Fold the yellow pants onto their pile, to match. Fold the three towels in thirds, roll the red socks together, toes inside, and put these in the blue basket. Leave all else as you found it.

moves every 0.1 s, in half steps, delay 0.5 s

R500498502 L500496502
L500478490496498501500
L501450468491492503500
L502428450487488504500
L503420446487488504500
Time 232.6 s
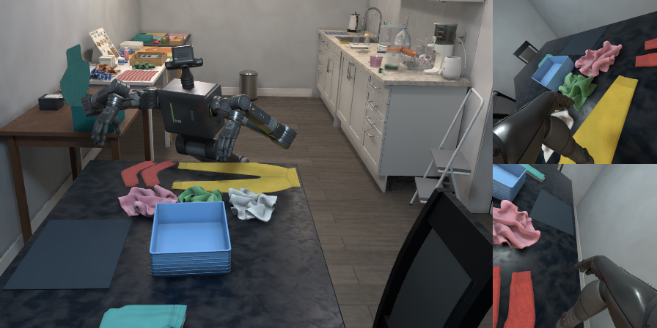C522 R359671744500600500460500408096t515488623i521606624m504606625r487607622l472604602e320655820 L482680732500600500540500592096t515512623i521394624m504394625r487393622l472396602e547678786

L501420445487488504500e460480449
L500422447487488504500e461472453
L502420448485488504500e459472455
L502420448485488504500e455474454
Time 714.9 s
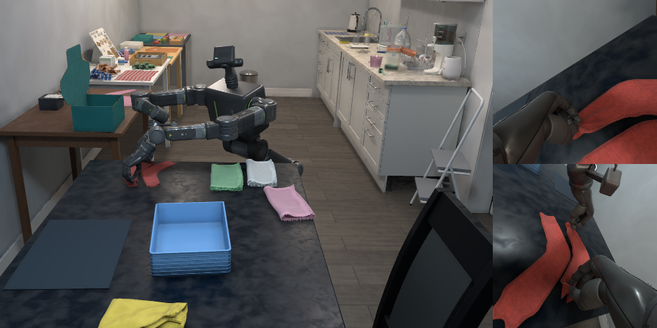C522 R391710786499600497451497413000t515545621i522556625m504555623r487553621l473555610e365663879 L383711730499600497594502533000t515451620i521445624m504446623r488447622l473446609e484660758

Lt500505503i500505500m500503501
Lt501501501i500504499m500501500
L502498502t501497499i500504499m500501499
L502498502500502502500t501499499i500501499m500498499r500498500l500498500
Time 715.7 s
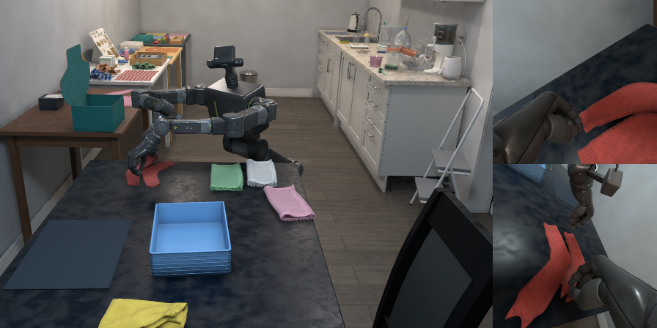C522 R396703786498600497451497413000t515545621i522556625m504555623r487552621l473554610e366660876 L389703731500600497595501533000t514457624i521446626m504448625r488449622l473447609e490655755

L500502502500504502500t500503500i500498500m500498500r500497500
L500502502500504502500t500507500i500493500m500493500r500493500l500493500
L498502502502504502500t500502500i500498500m500498500r500498500l500497500
L498504502502504502500t500507500i500493500m500493500r500493500l500493500
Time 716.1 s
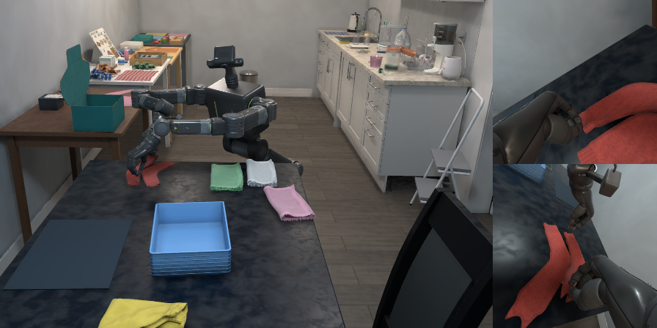C522 R396703786498600497451497413000t515545621i522556625m504555623r487552621l473554610e366660876 L389703731499600497595502531000t515460624i521444625m504444625r488445622l473443609e490656755

L497504504t500502500i500498500m500498500r500498500l500498500
L499502504500504502500t500507500i500493500m500493500r500493500l500493500
L497502504500504502500t500502500i500498500m500498500r500498500l500498500
L498502502502504502500t500507500i500493500m500493500r500493500l500493500
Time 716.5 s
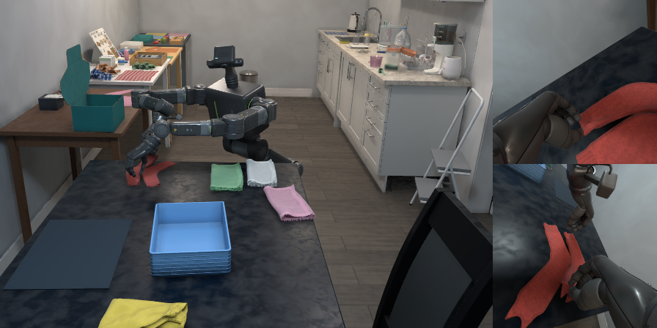C522 R396703786498600497451497413000t515545621i522556625m504555623r487552621l473554610e366660876 L388704731497600497596503528014t515468624i521439625m504439625r488438622l473436609e490657755

L498506502t500506500
L502514502500502502500
L501522504
L504524503
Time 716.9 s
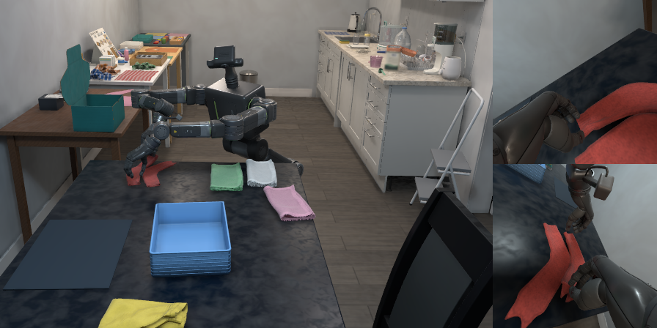C522 R396703786498600497451497413000t515545621i522556625m504555623r487552621l473554610e366660876 L387705732496600498596504526025t515473624i521433625m504433625r488433622l473431610e489659755

L502522500
hold
hold
hold
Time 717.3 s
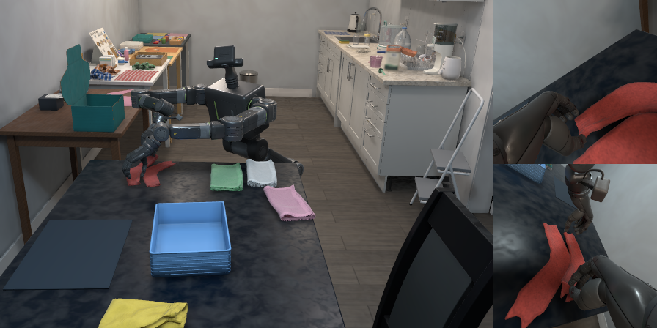C522 R396703786498600497451497413000t515545621i522556625m504555623r487552621l473554610e366660876 L386707732495600499597505524039t514480624i521426625m504427625r487426622l473424610e489660755

hold
hold
L502500500
L502502500
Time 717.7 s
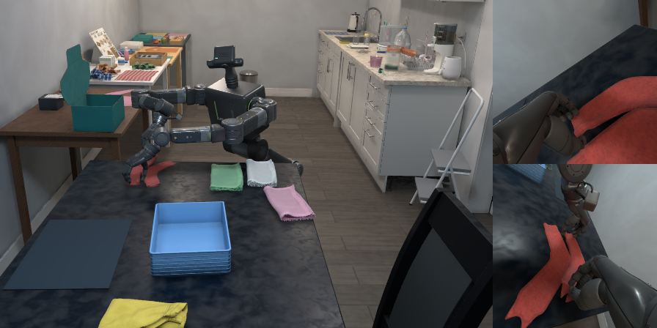C522 R396703786499600497451497413000t515545621i522556625m504555623r487552621l473554610e366660876 L386712732495600499597506524040t514481624i521426625m504426625r487426622l473424610e489663755

L502504502
L502502502t501498500i500501500m500501500r500501500
L502502502t501495500i500502500r500506500l500505500
L502502502t500498500i500501500r500503500l500502500
Lt500498500i500501500r500504500l500504500
Lt500492498i500505499m500503499r500504500l500504500
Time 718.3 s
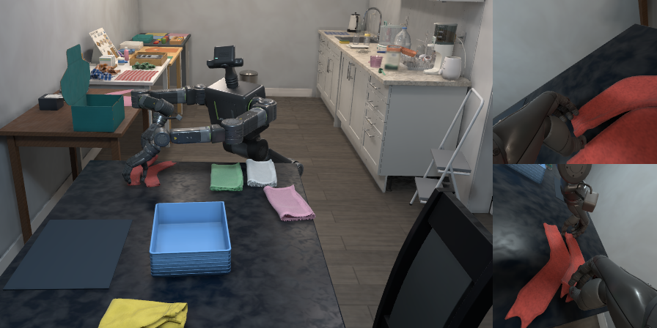C522 R396703786498600497451497413000t515545621i522556625m504555623r487552621l473554610e366660876 L386712732495600499597506524040t514481624i521426625m504426625r487426622l473424610e489663755

L502500500t500498500i500503500m500504500r500501500l500501500
L502502500t500494499i500503500m500502500r500502500l500503500
L502502502t501491498i499505499m500503499r500502500l500503500
L502502502t501489498r500503500
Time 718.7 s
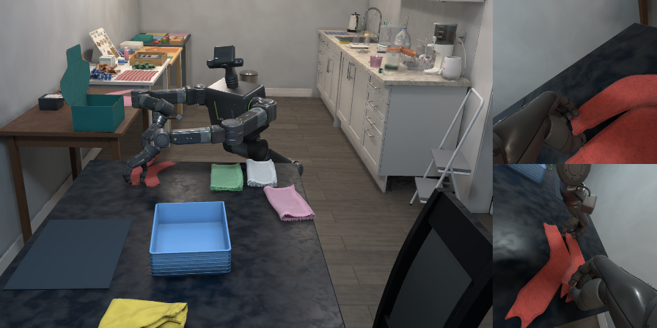C522 R396703786498600497451497413000t515545621i522556625m504555623r487552621l473554610e366660876 L386713732495600499597506524035t515477624i521428625m504427625r488430622l473427610e489663755

L502502502t500495499r500503500l500503500
L502502500t500501501i500500501m500501501r500503500
L504502501t499504501l500502500
Lt499505502
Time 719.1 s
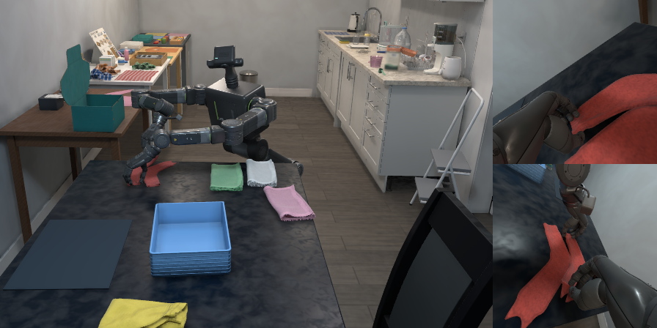C522 R396703786498600497451497413000t515545621i522556625m504555623r487552621l473554610e366660876 L386714732494600499597506524027t515473624i521431625m504430625r488432622l473430610e489664755

L504504501m500501500r500502500l500503500
L502504500500500498500m500501500
Lr500501500l500501500
Lt499504501i501500500r500498500l500497500
Lt500502500r500500499l500500499
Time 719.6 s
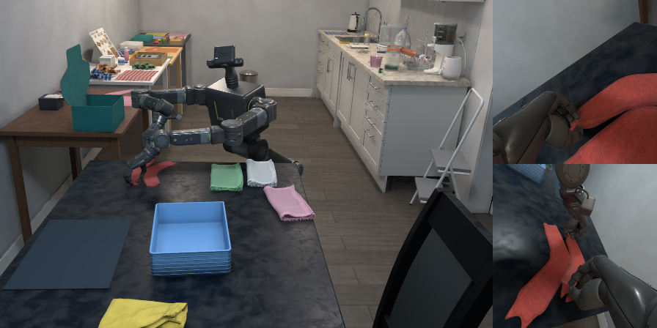C522 R396703786498600497451497413000t515545621i522556625m504555623r487552621l473554610e366660876 L386714732494600499597506524017t516466623i520435625m504432625r488436622l472434610e489664755

L504504503t500497500i500503500m500501500r500501500
Lt500494499i500504499m500502500l500502500
Rt503513495 Lt500493498i500505498
L504502501t501487496i500508498m500504499r500502500l500502500
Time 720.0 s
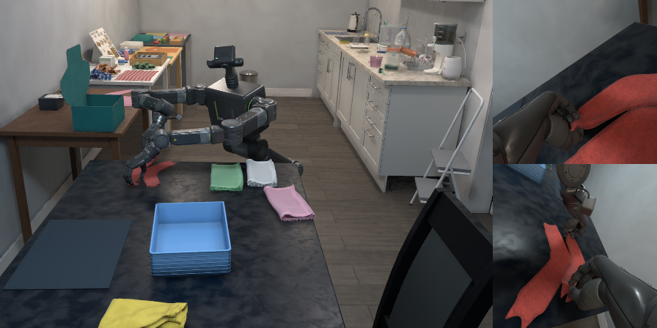C522 R396703786498600497451497413000t515545621i522556625m504555623r487552621l473554610e366660876 L386714732495600499597506524018t515467623i520435625m504433625r488438622l472436610e488664756

Rm500497500 Lt501488495i499507498m500504498
Ri499489496 L504502501t501489496i499506499m500504499
Rr500499500 Li499506498r500501500l500501500
Rm501496498l500499500 Lt502492497i500506498m500502500
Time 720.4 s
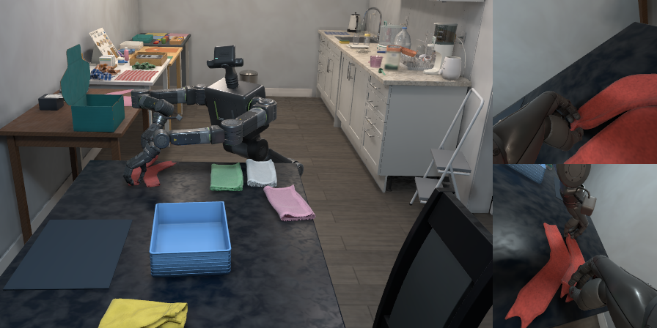C522 R396703786499600497451497413000t515545621i522556625m504555623r487552621l473554610e366660876 L386714732495600499597505524015t515465623i521437625m504434625r488438622l472436609e488664756

Rt502513494i498488496 Lt502491497i500507498m500502500r500502500l500502500
L502504500m500502500
hold
Rr500499500 Lt501490496i500508498m500503500r500501500l500501500
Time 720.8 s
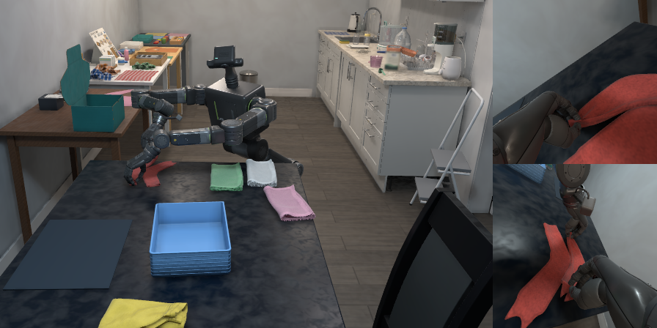C522 R396703786499600497451497413000t515545622i522557625m504555624r487552621l473554610e366660876 L386714732495600499597505524002t515456620i521441624m504438623r488440622l472438609e488664756

Rt503514494 Lr500501500
Lt501489496i499509497m500503499l500501500
L504504503i499509497r500501500l500501500
Rl500499500 Lr500501500l500501500
L504502501t502488495l500501500
Li500510497m500503499r500501500
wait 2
Lr500501500l500501500
hold
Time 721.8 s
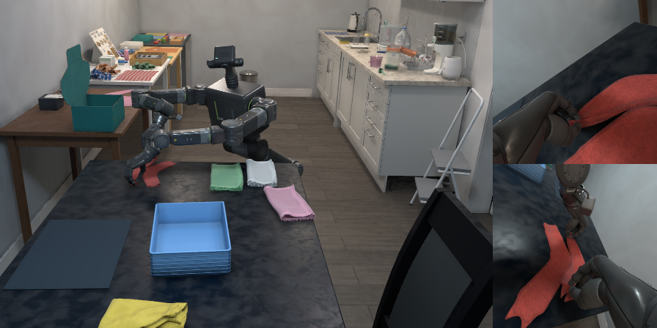C522 R396703786498600497451497413000t515545622i521557626m504554624r487551621l473552610e366660876 L386714732494600499597506524000t516456621i521441625m504441624r488444622l472442609e488664756

hold
R502488502 L504482501
R504480503 L506462501
R504474503 L506444499i499511496
R506476503 L510442500t501487495
R512476504 L516446499
R515478505 L522452500
R519480505 L526454500m501503499r500501500l500501500
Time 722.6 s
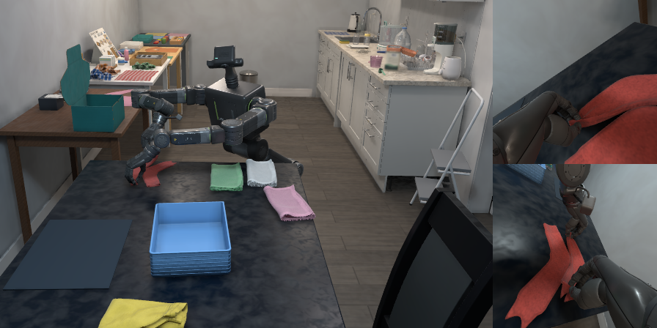C522 R396702786498600497451497413000t515545622i521557626m504554624r487551621l473552610e366660876 L386713731495600499597505524000t516456621i521441625m504442624r488445622l472443609e488664755

R519484505 L529458499
R524492504500504500500 L533476499501498496500m500504499e522482491
R530504505500506500500 L536496500503494494500
R534512505500508500500 L538508500503494492500i499512496
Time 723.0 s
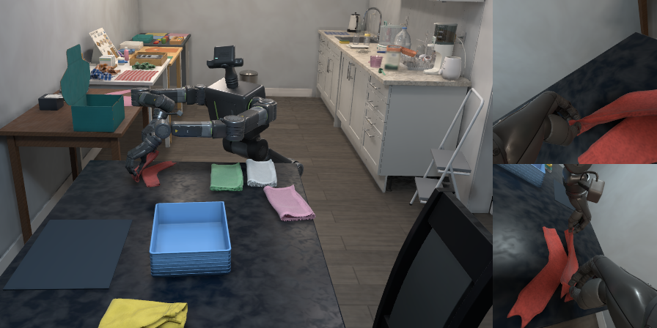C522 R398697787498600497451497413000t515545622i521557626m504554624r487551621l473552610e366658876 L388702731495600499597505524000t516455622i521441625m504442624r488445622l472443609e490659754

R532516505500508500500 L539514498501492494500t501487494
R530520503498506502500 L538520500500494502500
R532526503495504503500 L540528500496494512500t502486494
R532530503495504503500 L544534501495494517500
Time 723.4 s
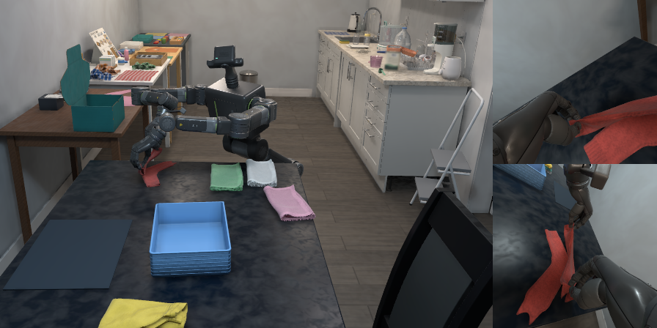C522 R402695787498600497450497414000t515545622i521557626m504554624r487551621l473552610e367656874 L394696731496600499597504525000t516455622i521441625m504442624r488446622l472444609e496655752

R530530503495506503500 L540532502495496519500
R518528499493506505500e507512483 L532528501495498517500
R507522495491506507500 L524522502495500515500
R497518493489504508500 L520520503496500513500e535514496
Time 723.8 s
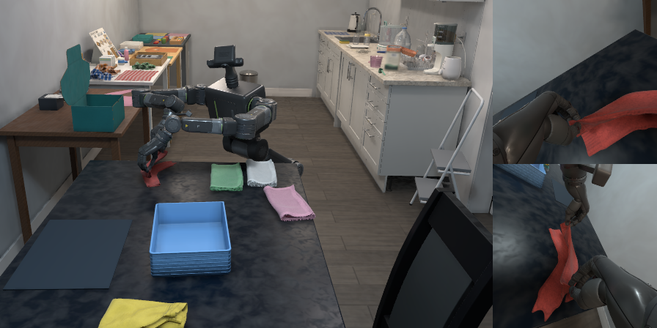C522 R408699788498600496446496416000t514545622i521557626m504554624r487551621l473552610e368657870 L402699731497600499596503529000t515456622i521441625m504442624r488446622l472444609e502655749

R499518494489504508500 L518518503496500513500
R501512496
hold
L500496502
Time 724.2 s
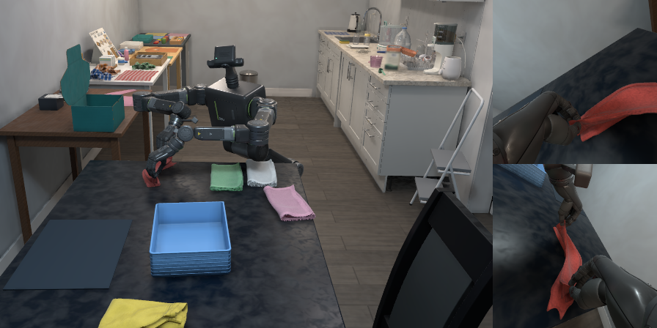C522 R413705788494600492443490418000t514545622i521557626m504554624r487551621l473552610e370661866 L408706730485599495594516531000t516455622i521441625m504442624r488446622l472444609e516661746

hold
hold
R500496502498500502500
L500498502
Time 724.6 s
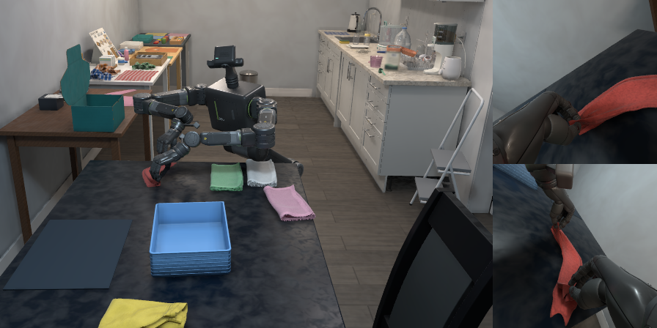C522 R412708786490599486442483421000t514545622i521557626m504554624r487551621l473552610e371663864 L411709730477597493592524531000t516455622i521441625m504442624r488446622l472444609e523663745

hold
L497498504
hold
hold
hold
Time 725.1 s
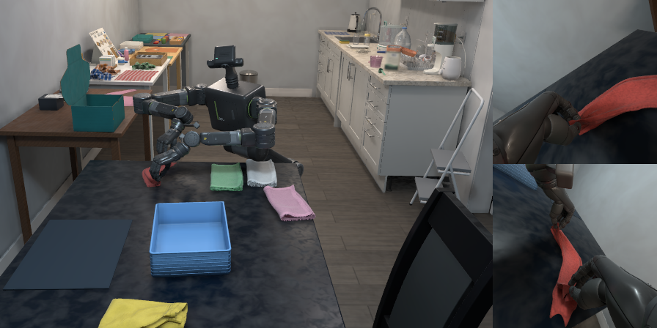C522 R412708786489598486442482421000t514545622i521557626m504554624r487551621l473552610e371663864 L411709730478597493592523531000t516455622i521441625m504442624r488446622l472444609e523663745

R496504499 L496498499498500502500
R494508497502502498500 L492500499t501489495i500511496
R494508499t502508497i499491497m500498499r500502500l500502500 L492500499t501493497i500509497m501502499
R498500502500500500500t501498500i500497498m500502500r500506500l500505500 Lt501495498i500508497
R501496504t501489502i500504500m500506501r500508500l500507500 L500496502t500498499i500506498m500501500r500499500l500499500
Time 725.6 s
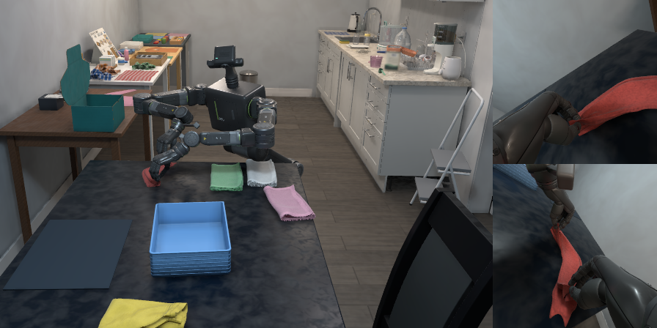C522 R412708786489598486442482421000t514545622i521557626m504554624r487551621l473552610e371663864 L411709730478597493592523531000t516455622i521441625m504442624r488446622l472444609e522663745

Rt501487503i500505500m500507501r500509500l499509500 L502494502t499505501i500502499m500499500r500496500l500496500
Rt501488502l500506500 Lt499510502i500499500m500498501r500494500l500494500
Rt500495501l500504500 Lt499510502m500498501
Rt500499500 Lt500508502r500497500
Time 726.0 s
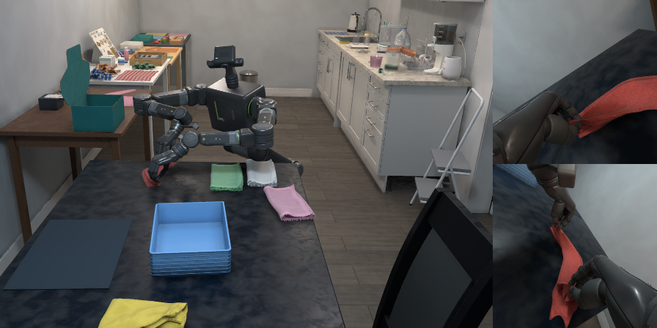C522 R411710785490599487441483421000t514545622i521557626m504554624r487551621l473553609e371664864 L409709730477597492592524531000t516456622i521441625m504442624r488446622l472444609e521664745

Rt500499500i500502500m500502500r500503500l500504500 Lt500505501i500497500m500497500r500497500l500497500
Rt500498500i500503500m500503500r500503500l500504500 Lt500503500i500496500m500497500r500496500l500496500
Li500497500m500497500r500497500
Rt500498500
